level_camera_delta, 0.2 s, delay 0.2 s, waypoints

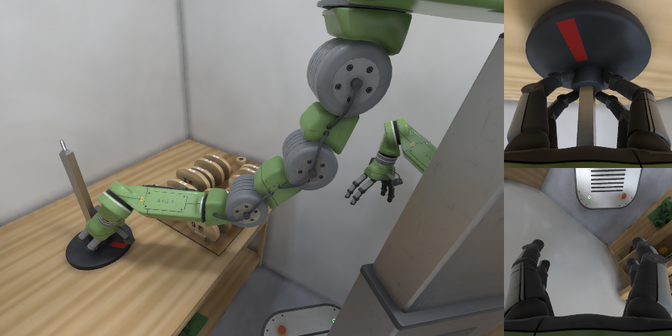R 464 506 665, 0 100 0, -98 0 -19, 126, tips 18 -74 147, 18 74 147, -18 74 147, -18 -74 147. L -423 594 500, -54 81 24, -40 0 -91, 37, tips 19 26 146, 18 -27 146, -18 -22 146, -18 21 146. Base. Camera 637, 4 53 85, 100 -8 0

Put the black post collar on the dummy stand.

R501500500 L501501500500500499501t500501500i500499500m500499500r500501500 B500500500
